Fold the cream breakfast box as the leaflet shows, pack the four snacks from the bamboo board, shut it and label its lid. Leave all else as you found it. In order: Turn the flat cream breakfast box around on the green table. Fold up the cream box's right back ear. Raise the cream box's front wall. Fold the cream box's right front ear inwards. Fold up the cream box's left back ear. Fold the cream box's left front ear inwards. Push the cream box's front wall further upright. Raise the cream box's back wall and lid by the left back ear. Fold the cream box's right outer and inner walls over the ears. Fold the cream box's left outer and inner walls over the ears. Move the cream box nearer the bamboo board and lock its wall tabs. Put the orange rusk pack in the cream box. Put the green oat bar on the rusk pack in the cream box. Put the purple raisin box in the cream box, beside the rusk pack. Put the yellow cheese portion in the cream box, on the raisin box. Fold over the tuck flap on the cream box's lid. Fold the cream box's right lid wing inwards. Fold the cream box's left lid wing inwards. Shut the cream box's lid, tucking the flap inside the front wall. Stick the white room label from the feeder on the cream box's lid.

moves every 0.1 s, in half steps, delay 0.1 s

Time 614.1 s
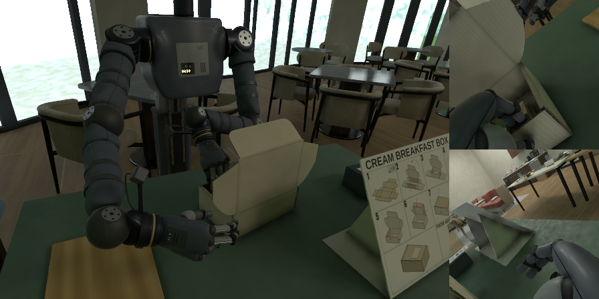C526 R500599366555536575581500441048t515515624i524578625m506578625r490540566l479539559e426564414 L495618427509598485446517583002t515455623i524438625m506438625r490460566l479461559e530599510

Lt505468480i497516493m499517491l501500497
Lt504471482l501499497
Li498516493m499516492r500500497l501499497
Lr500500497
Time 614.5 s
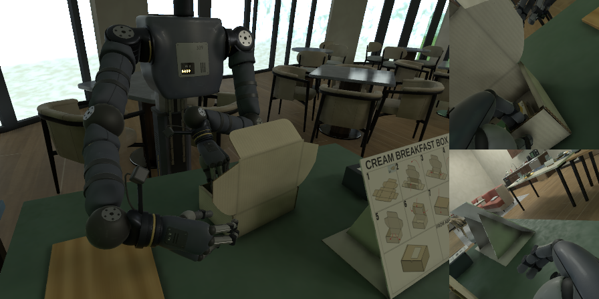C526 R500599366555536575581500441048t515515624i524578625m506578625r490540566l479539559e426564414 L494618427509598486447517583000t515452622i523440624m506440624r490460562l479460556e530599510

L501502499500498500500l500500498
L502506496r500500497l500500498
L502510493501496501500
L503514492i498516494r500499497l500499498
